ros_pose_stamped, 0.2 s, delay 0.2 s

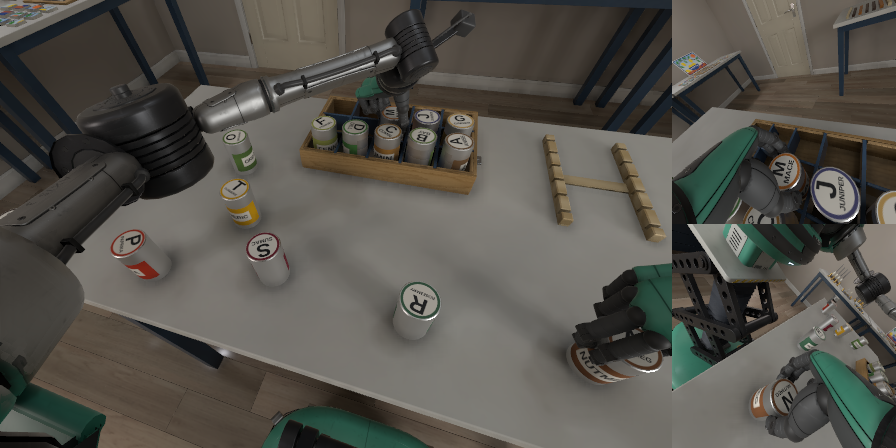R 323 -235 888, 2 0 -100, -27 96 0, 46, tips 15 12 125, 24 72 126, 7 74 125, -10 40 66, -21 39 59. L 694 88 894, 19 -18 -97, -71 -71 -1, 45, tips 15 -13 125, 24 -72 125, 6 -73 126, -10 -42 56, -22 -42 51. Base. Head 17 43. Camera 152 24 1245, 57 21 -79, 29 -96 -5
right_pose: {position: {x: 0.3226, y: -0.2346, z: 0.8877}, orientation: {x: -0.135, y: 0.991, z: -0.001, w: 0.010}}
right_gripper: {position: 0.0463}
right_thumb: {thumb_x: 0.0153, thumb_y: 0.0116, thumb_z: 0.1246}
right_index: {index_x: 0.0241, index_y: 0.0722, index_z: 0.1260}
right_middle: {middle_x: 0.0066, middle_y: 0.0737, middle_z: 0.1251}
right_ring: {ring_x: -0.0096, ring_y: 0.0404, ring_z: 0.0659}
right_little: {little_x: -0.0214, little_y: 0.0395, little_z: 0.0592}
left_pose: {position: {x: 0.6939, y: 0.0877, z: 0.8940}, orientation: {x: 0.915, y: -0.380, z: 0.124, w: 0.045}}
left_gripper: {position: 0.0452}
left_thumb: {thumb_x: 0.0151, thumb_y: -0.0127, thumb_z: 0.1247}
left_index: {index_x: 0.0240, index_y: -0.0725, index_z: 0.1255}
left_middle: {middle_x: 0.0061, middle_y: -0.0732, middle_z: 0.1257}
left_ring: {ring_x: -0.0098, ring_y: -0.0424, ring_z: 0.0561}
left_little: {little_x: -0.0221, little_y: -0.0418, little_z: 0.0510}
base: {forward: 0.0000, left: 0.0000, turn_left: 0.000}
head: {pan: 0.298, tilt: 0.751}

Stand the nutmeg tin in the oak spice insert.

right_pose: {position: {x: 0.3227, y: -0.2339, z: 0.9367}, orientation: {x: -0.135, y: 0.991, z: -0.001, w: 0.010}}
right_gripper: {position: 0.0285}
right_thumb: {thumb_x: 0.0162, thumb_y: 0.0300, thumb_z: 0.1215}
right_index: {index_x: 0.0226, index_y: 0.0658, index_z: 0.1245}
right_middle: {middle_x: 0.0056, middle_y: 0.0651, middle_z: 0.1230}
right_ring: {ring_x: -0.0096, ring_y: 0.0404, ring_z: 0.0629}
right_little: {little_x: -0.0204, little_y: 0.0395, little_z: 0.0558}
left_pose: {position: {x: 0.6939, y: 0.0883, z: 0.8933}, orientation: {x: 0.915, y: -0.380, z: 0.123, w: 0.045}}
left_gripper: {position: 0.0562}
left_thumb: {thumb_x: 0.0151, thumb_y: -0.0069, thumb_z: 0.1246}
left_index: {index_x: 0.0239, index_y: -0.0809, index_z: 0.1254}
left_middle: {middle_x: 0.0062, middle_y: -0.0817, middle_z: 0.1256}
left_ring: {ring_x: -0.0098, ring_y: -0.0414, ring_z: 0.0571}
left_little: {little_x: -0.0214, little_y: -0.0410, little_z: 0.0516}
base: {forward: -0.0001, left: 0.0000, turn_left: 0.000}
head: {pan: 0.296, tilt: 0.748}
